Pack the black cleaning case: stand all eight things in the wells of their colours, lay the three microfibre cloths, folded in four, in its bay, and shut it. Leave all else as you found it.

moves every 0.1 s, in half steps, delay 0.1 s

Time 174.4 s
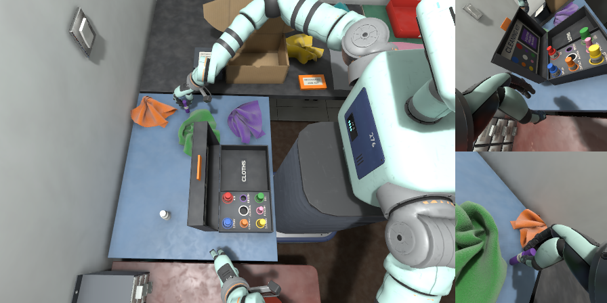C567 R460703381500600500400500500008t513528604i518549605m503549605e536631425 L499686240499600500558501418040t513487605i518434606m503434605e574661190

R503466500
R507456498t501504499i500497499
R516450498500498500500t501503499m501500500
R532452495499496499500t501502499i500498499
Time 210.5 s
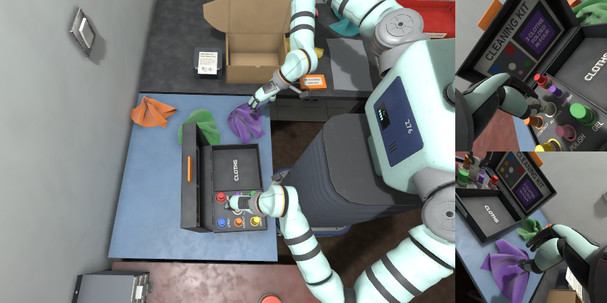C567 R530681363500600500403500474028t513520604i518560605m504560605e566619440 L509696282500600500600500491012t513474604i518450605m503448605e571667217

Lt500495498i500503499m501502499
Lt500497499i500502500m501501500
hold
L501504499i499501500
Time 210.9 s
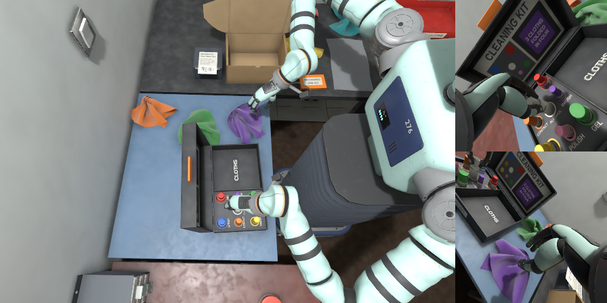C567 R530681363500600500403500474028t513520604i518560605m504560605e566619440 L509696282500600500600500491013t513474604i518450605m504448605e571667217

L501506499t500498499
L503508500
L501510501i500501499
L501514501t500498500
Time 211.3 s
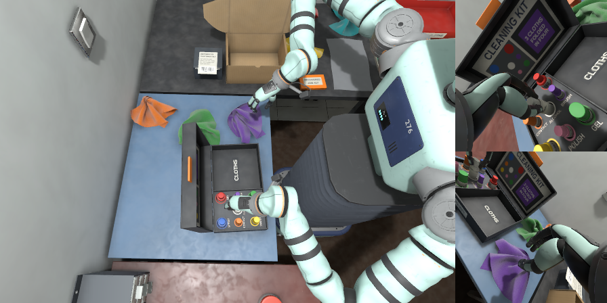C567 R530681363500600500403500474028t513520604i518560605m504560605e566619440 L509697282500600500600500491014t513475604i517450606m504447606e571667217

L501514499t500495499i500502499m500502499
L501514499t500492498i500504499m500503499
L501514499t500491498
L503512500t500492498
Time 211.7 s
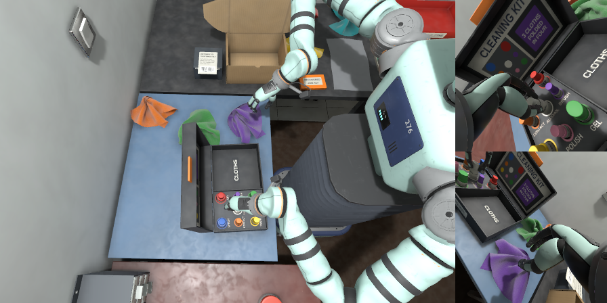C567 R530681363500600500403500474028t513520604i518560605m504560605e566619440 L509699282500600500600500491013t513474604i518450605m504448605e572668217

L503508500
Lt500495499i500503499
L503504500t500497499i500502499m500502499
hold
